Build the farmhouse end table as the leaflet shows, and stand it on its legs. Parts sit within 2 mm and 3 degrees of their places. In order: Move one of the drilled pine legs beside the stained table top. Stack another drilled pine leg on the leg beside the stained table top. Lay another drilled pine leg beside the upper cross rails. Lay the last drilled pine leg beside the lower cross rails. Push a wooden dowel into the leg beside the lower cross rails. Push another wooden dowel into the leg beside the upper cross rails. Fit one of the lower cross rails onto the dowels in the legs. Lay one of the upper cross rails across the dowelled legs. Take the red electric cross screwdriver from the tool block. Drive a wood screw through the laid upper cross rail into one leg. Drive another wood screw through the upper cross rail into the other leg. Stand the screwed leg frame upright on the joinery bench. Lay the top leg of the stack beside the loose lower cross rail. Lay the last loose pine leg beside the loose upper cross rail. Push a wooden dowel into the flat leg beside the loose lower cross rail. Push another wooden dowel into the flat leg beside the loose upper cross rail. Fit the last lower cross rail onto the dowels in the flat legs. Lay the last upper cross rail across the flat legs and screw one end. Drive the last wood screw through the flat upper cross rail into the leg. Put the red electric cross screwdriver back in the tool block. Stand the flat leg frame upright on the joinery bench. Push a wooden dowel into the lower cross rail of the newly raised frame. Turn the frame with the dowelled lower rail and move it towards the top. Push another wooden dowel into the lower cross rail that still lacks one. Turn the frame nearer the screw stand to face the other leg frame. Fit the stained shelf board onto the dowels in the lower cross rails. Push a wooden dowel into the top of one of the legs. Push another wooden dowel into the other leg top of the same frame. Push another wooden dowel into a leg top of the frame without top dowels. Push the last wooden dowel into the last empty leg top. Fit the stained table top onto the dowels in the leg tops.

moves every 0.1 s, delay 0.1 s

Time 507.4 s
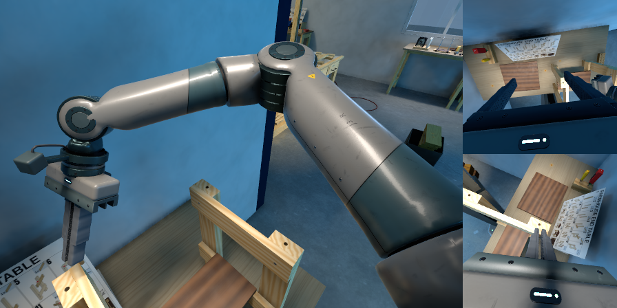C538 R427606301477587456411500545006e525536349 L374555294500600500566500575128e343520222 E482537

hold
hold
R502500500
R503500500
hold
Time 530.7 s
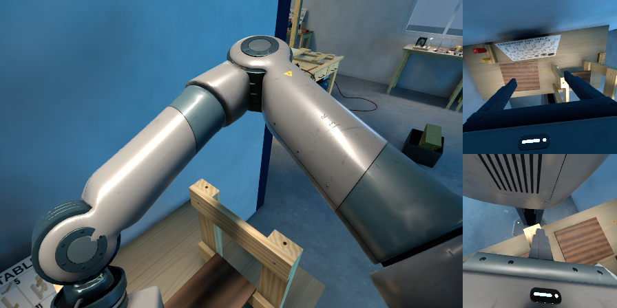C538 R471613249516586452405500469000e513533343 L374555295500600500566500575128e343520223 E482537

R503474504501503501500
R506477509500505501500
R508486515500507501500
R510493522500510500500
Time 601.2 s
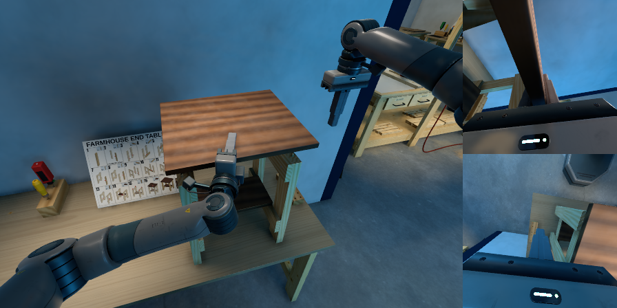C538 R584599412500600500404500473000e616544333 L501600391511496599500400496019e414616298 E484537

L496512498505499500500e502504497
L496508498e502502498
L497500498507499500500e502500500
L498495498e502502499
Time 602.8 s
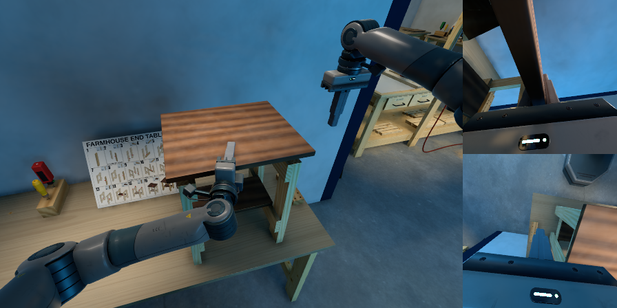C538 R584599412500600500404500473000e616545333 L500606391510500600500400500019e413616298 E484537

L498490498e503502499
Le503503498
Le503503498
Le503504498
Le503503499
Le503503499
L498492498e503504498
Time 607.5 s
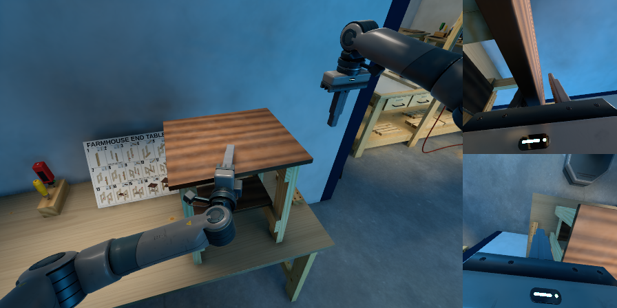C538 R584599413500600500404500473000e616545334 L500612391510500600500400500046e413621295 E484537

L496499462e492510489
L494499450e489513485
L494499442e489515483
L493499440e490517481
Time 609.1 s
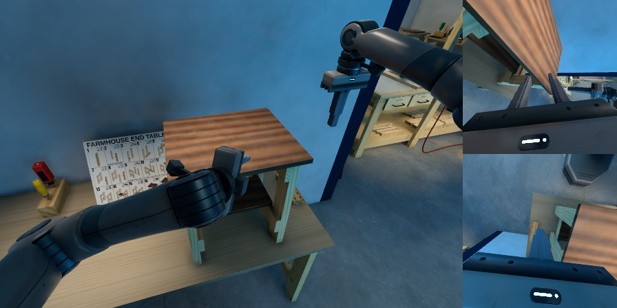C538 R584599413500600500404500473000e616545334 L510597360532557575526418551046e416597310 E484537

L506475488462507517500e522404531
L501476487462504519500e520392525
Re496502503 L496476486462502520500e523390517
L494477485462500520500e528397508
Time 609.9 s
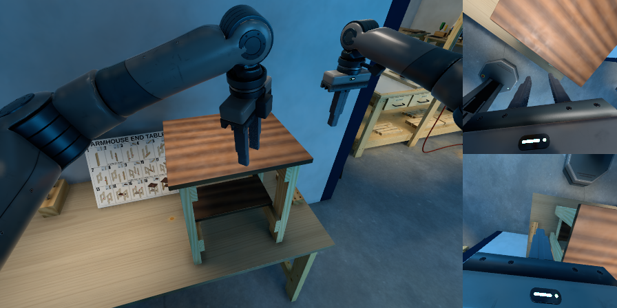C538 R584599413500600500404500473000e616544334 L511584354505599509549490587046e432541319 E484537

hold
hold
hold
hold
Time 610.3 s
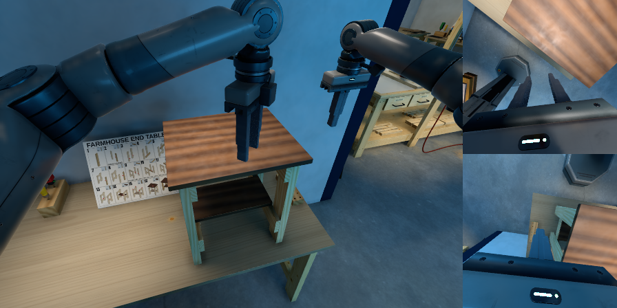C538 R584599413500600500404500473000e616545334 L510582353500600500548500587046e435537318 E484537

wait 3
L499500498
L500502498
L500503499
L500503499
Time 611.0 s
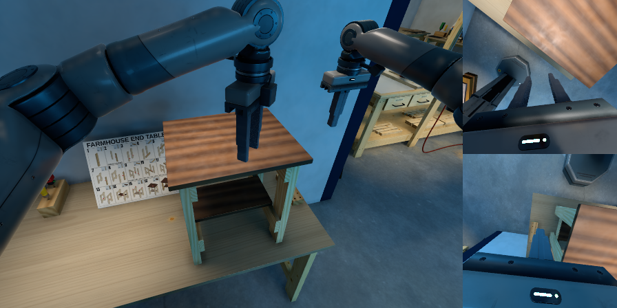C538 R584599413500600500404500473000e616545334 L510583353500600500548500587046e435538318 E484537

hold
hold
hold
hold
B503499500
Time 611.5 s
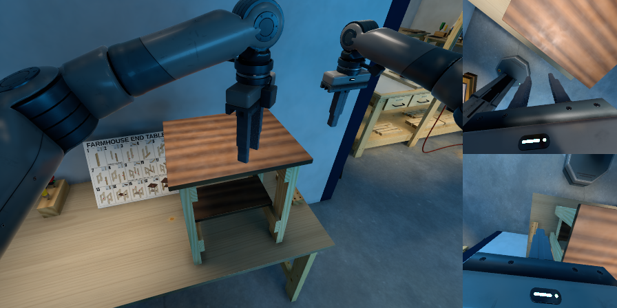C538 R584599413500600500404500473000e616545334 L510584353500600500548500587046e435538318 E484537

B510495500
B521490501
B531485501
L500502504499500500500 B538482501
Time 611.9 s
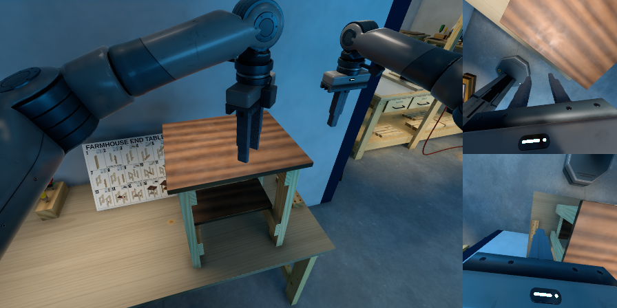C538 R584599414500600500404500473000e616545337 L511583354500600501549499587046e436539321 E484537

B543479501
B545479502
B545479501
B541481501
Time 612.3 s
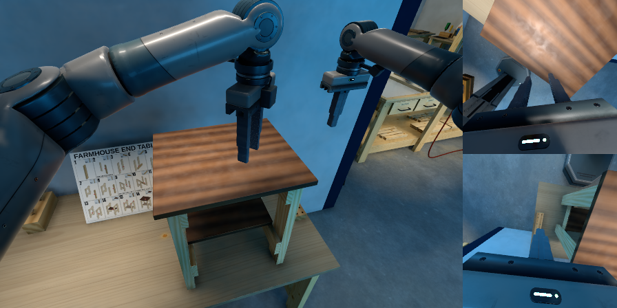C538 R584600412500600500404500473000e615544333 L510584353500600500548500587046e435538317 E484537

B534483501
B526487501
B517492500
hold
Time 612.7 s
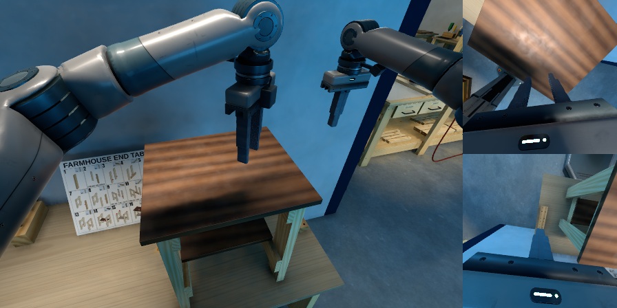C538 R584600412500600500404500473000e616544332 L510584352500600500548500587046e435538317 E484537

hold
hold
hold
hold
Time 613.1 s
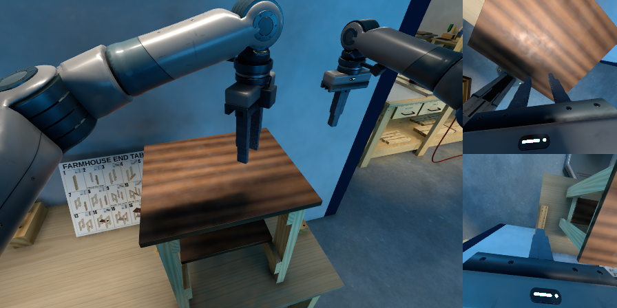C538 R584598413500600500404500473000e616545335 L510583353500600500549500587046e435538319 E484537

hold
hold
hold
hold
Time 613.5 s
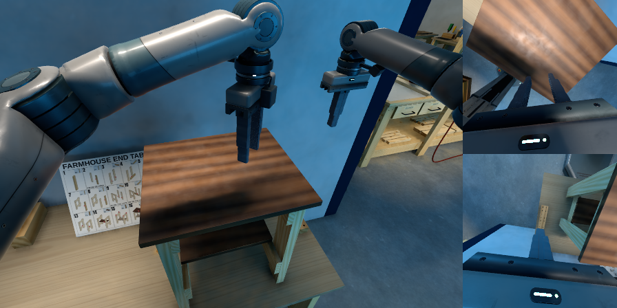C538 R584600413500600500404500473000e615544333 L510584353500600500548500587046e435538318 E484537

hold
hold
hold
hold
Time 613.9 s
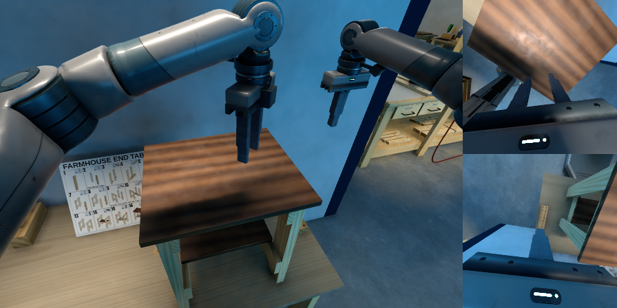C538 R584599413500600500404500473000e616545334 L510584353500600500549500587046e435538319 E484537

R494499499 L494501502500502500460e498495499
R488499498 L486502505500504500460e490489497
R475498498 L472505511500508500460e478482494
R461499499 L459508518500513500500e472490495
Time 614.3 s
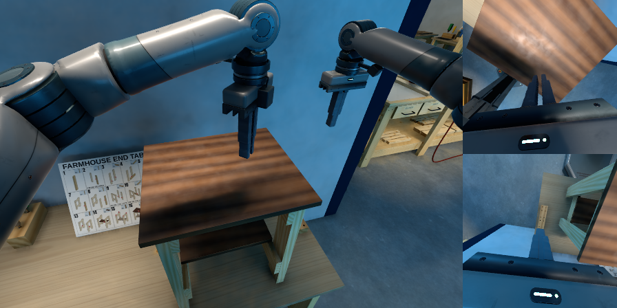C538 R581599413500600500404500473000e614544335 L507585355500600500552500586000e432535318 E484537

R445500500 L444512527500518500500e464500495
R433501500 L433515534500521499500e460511496
R425501501 L425517538500523500500
R421501501 L423518539500524500500
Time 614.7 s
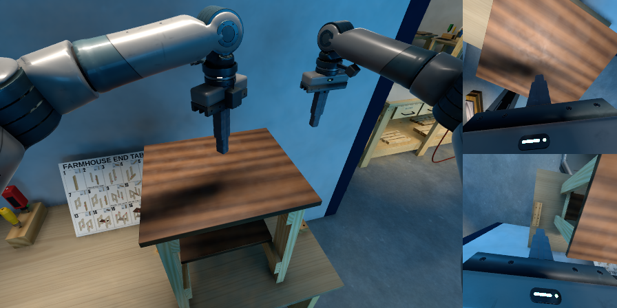C538 R563600413501600500404501473000e606544340 L489589365500600500568500573000e420536316 E484537

R420500500 L423518538501525500500
R423500499e446498521 L422518538501525500500
R431501499 L422518538501525500500
R440501499 L423518538501525501500
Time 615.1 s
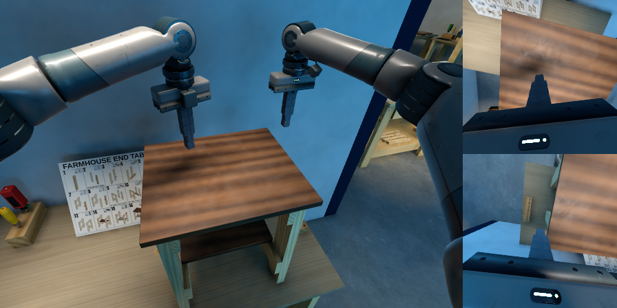C538 R540600414501600500404501473000e591543346 L466595377501600500585500553000e409542314 E484537

R455500499 L429516535501523501500
R469500499 L439515530501520501500e494507499
R482499499 L453511523501516501500
L467506515501511500500
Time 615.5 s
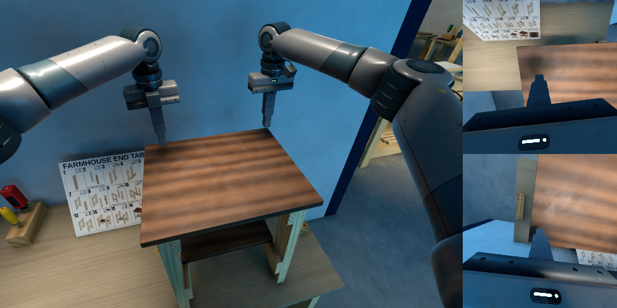C538 R529601414501600500404501473000e583543348 L446600387500600499595500533000e405544313 E484537

L481502508
hold
hold
hold
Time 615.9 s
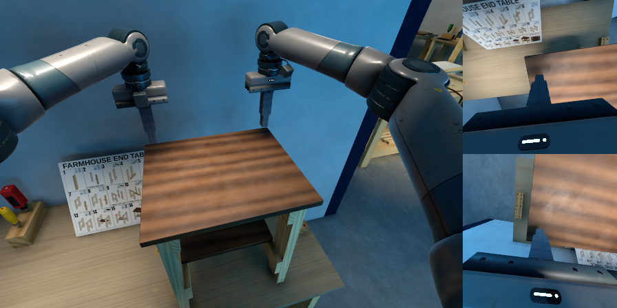C538 R528600414500600500404500473000e582543349 L441600390500600500596500528000e405544313 E484537

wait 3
R500499497
L501499497
hold
L500499498
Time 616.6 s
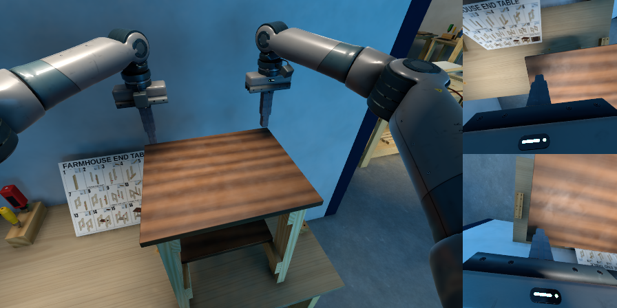C538 R528600414500600500404500473000e582543349 L441600390500600500596500528000e405544313 E484537

hold
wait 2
R499504498 L499504497500501500500
R499509498 L499509497
R499517498 L499517497
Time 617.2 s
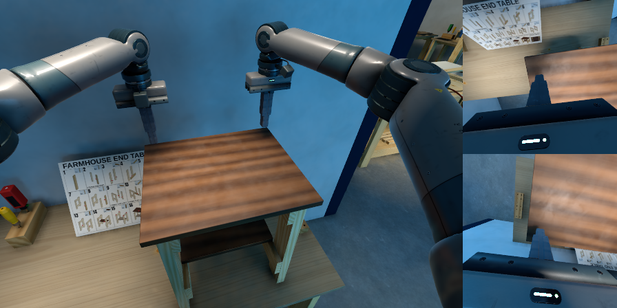C538 R528601414500600500404500473000e582544349 L441601390500600500596500527000e404545313 E484537

R499521498 L499522498
R499522498 L500523498
R499519498 L500520498
R499514498e498506500 L499514498
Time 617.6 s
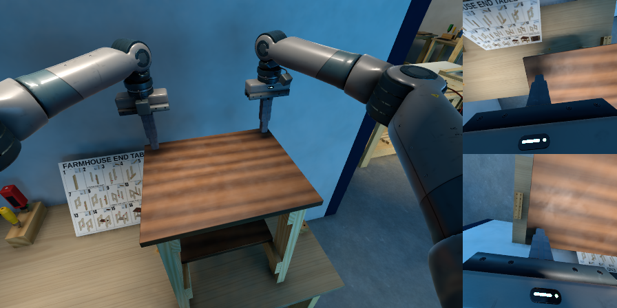C538 R528608414500600500404500473000e583548349 L441608390500600500596500527000e404549313 E484537

R499510498 L499511498
R500510497 L499511498
R499511498 L499512497
R499513498 L499513498
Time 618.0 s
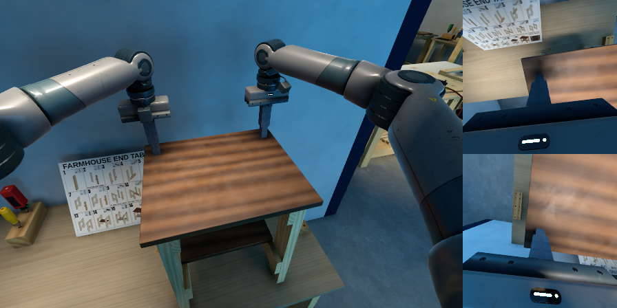C538 R528612414500600500404500473000e584549349 L441612390500600500596500527000e403552313 E484537

R499514498 L499515498
R499516498500501500500 L499517498
R500517498 L500517498
L500517498
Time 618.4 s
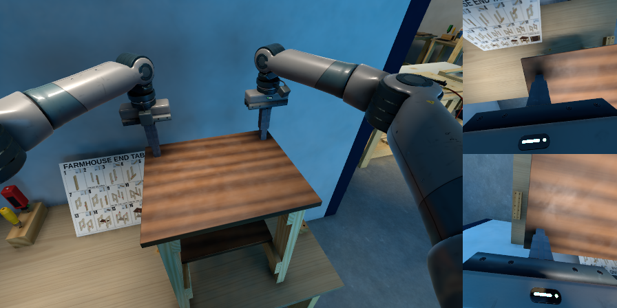C538 R527614415500600501404500473000e583550350 L441613391500600501596500527000e403553314 E484537

L500517498499500500500
hold
hold
R499510499 L499511498
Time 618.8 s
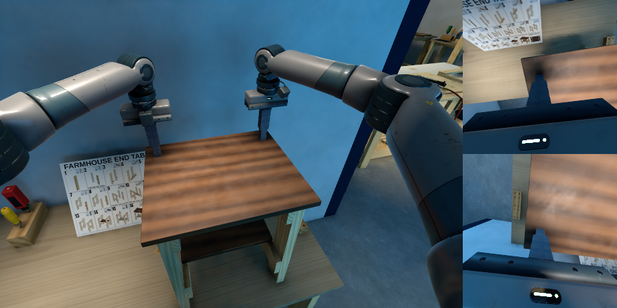C538 R527614416500600501404500473000e583551351 L441613392500600501596500527000e404553315 E484537

R499503499 L500504498
R500492498 L500493497
R501481495 L501482495
R503477486 L503478485e492488497
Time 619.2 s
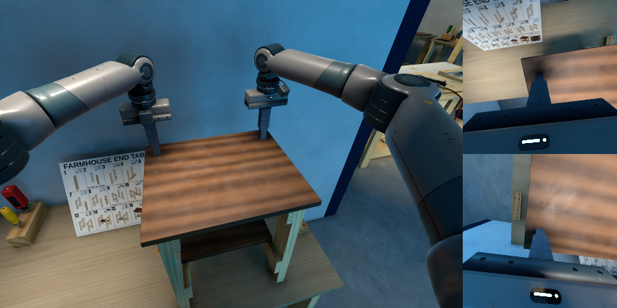C538 R528613415500600499404500473000e583550350 L441613391500600500596500527000e404552314 E484537

R506477473 L506478473e482488491
R511486455e534494489 L510486455e472493487
R515492441e543497485 L514493441
R518497430e551499480 L518497430
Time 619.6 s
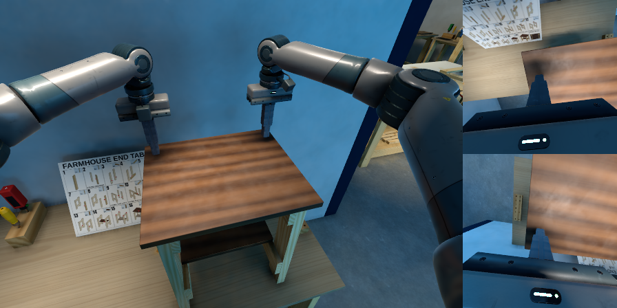C538 R530607406500600501404500473000e594546345 L444607382500600501596500527000e395548309 E484538

R520499422e554501476 L521499422
R522500417e554501473 L522500417
R523499414 L522499414
R523499414 L522498415
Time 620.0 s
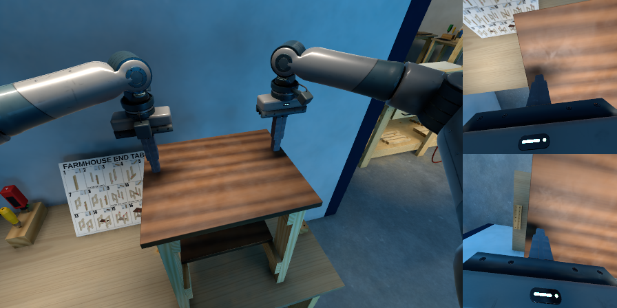C538 R536607383500600502404501473000e611547337 L450607359500600501596500527000e384549303 E484537

R521499418 L521499418
R518501430 L518501430
R514503444 L514503444
R509508463 L509508463
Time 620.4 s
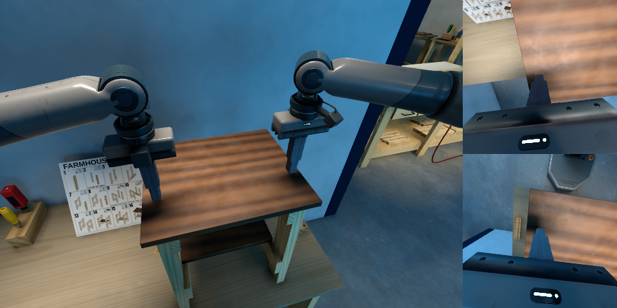C538 R543607360500600502404501473000e623548330 L456607336500600502596500527000e379549301 E484537

R505512478 L505512478
R502513489 L502513490
R500511495 L500512495
R499511497 L500511497
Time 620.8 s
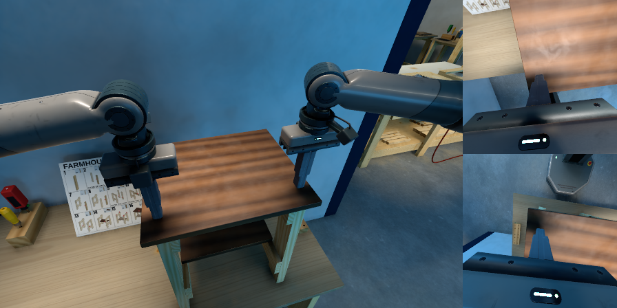C538 R545610353500600501404500473000e626550328 L458610329500600500596500527000e379552300 E484537

R499511498 L500512498
R499513498 L500513498
R499513498 L499513499e500506500
R499514499e500505501 L499515499
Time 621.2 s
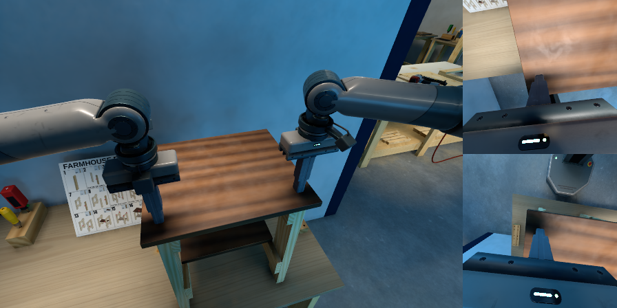C538 R545613353500600500404500474000e626551328 L458613329500600500596500527000e379553301 E484537

R499516499e500504501 L499516499
L499517499
hold
hold
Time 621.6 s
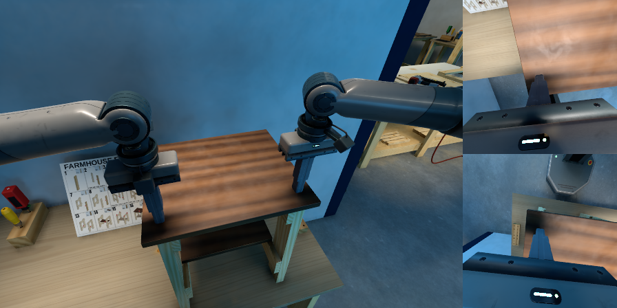C538 R544614355500600501404500474000e625551330 L458614331500600501596500527000e379553302 E484537

hold
R500511499 L499511499
R500504499 L500504499
R500493499 L500493499
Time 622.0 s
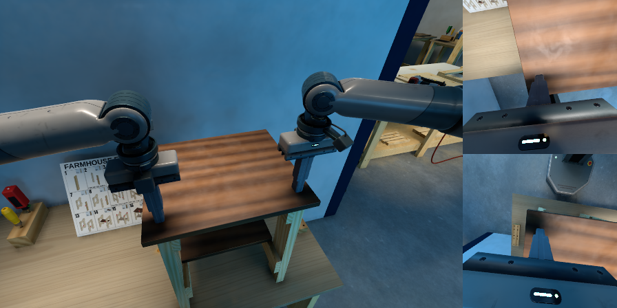C538 R544614355500600500404500474000e625551330 L458613331500600500596500527000e379553302 E484537

R500481498500499500540 L500481498500500500540
R500471497501499500540 L500472497500500500540
R500464493501500500540 L500464493501500500540
R501461488501500500540 L501462488501500500540
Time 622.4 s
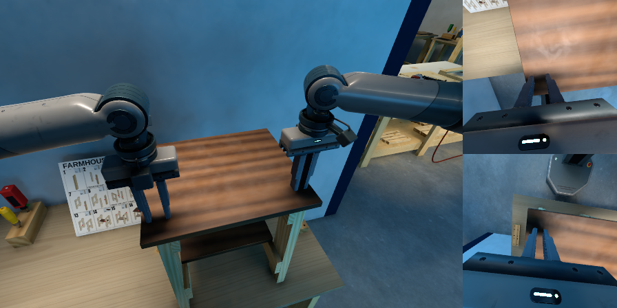C538 R545608352500600500404500473040e626547327 L458608328500600500596500527054e379548299 E484537

R502461485500500500540 L502461485500500500534
R504463480500500500520 L504463480
R506466475 L507466475
R509470467 L509470467
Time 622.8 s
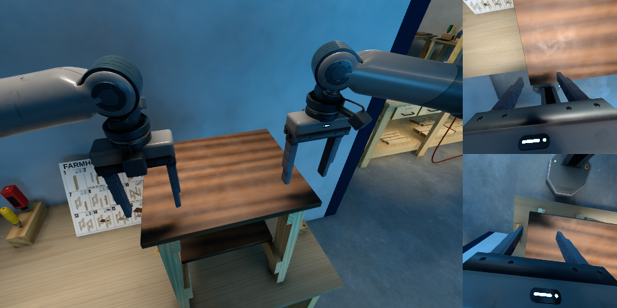C538 R546597349500600500404500473089e627543326 L459597325500600500596500527090e380541300 E484537

R510473463e511486487 L509473463500500500500
R509478466 L508479465
R506484473 L506484473
R503491483 L503491483
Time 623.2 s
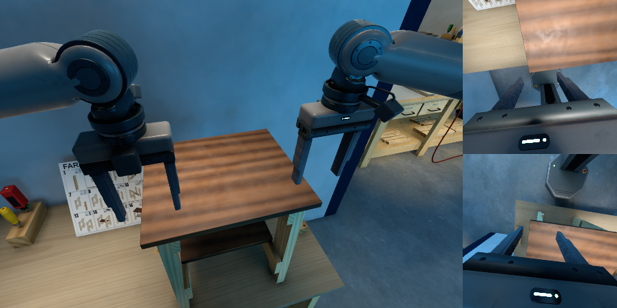C538 R549589339500600501404500473089e630539322 L462589315500600501596500527090e380535299 E484537

hold
R499498497
hold
hold
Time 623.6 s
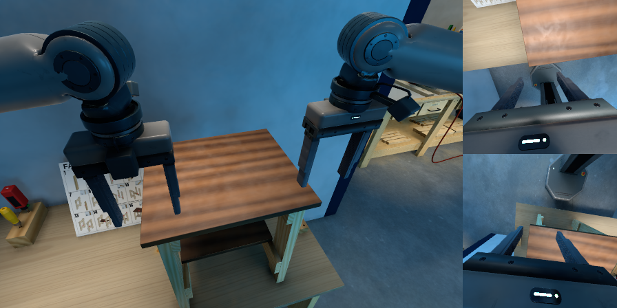C538 R549587336500600500404500473089e631539321 L463587312500600500596500527090e381534299 E484537

hold
hold
hold
hold
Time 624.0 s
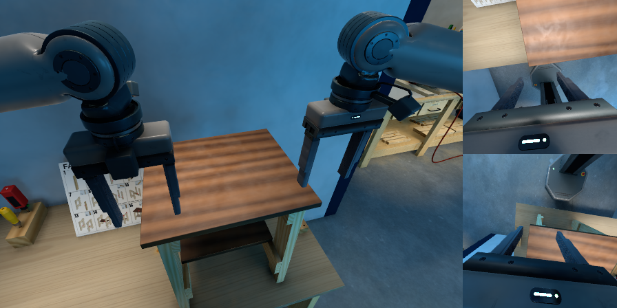C538 R549587336500600500404500473089e631539322 L463587312500600500596500527090e381534299 E484537

hold
L498500499
hold
hold
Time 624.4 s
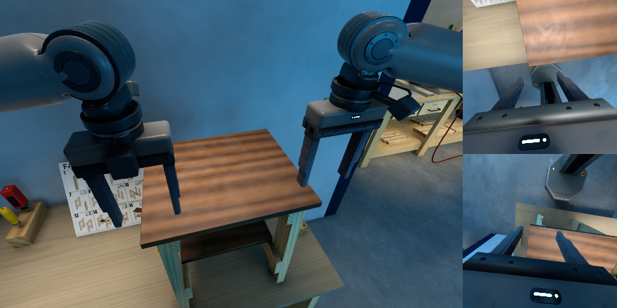C538 R549587336500600500404500473089e631539321 L463587312500600500596500527090e381534299 E484537

hold
hold
hold
hold
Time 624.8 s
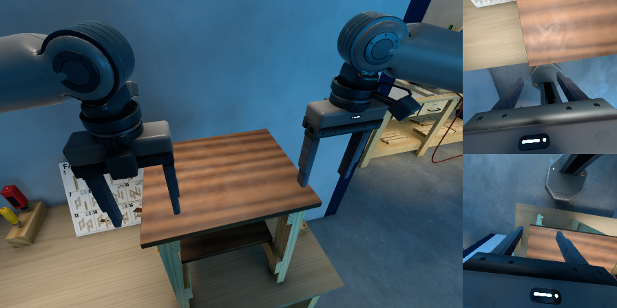C538 R549587336500600500404500473089e631539321 L463587312500600500596500527090e381534299 E484537

hold
hold
hold
hold
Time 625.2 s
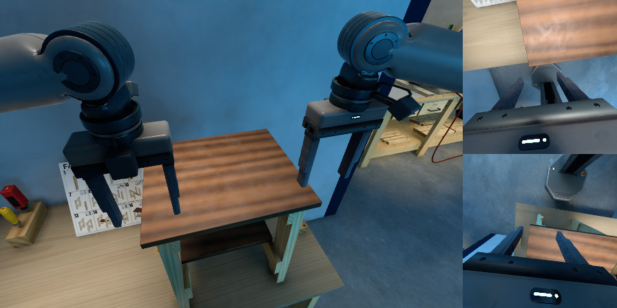C538 R549587336500600500404500473089e631539321 L463587312500600500596500527090e380534299 E484537

done
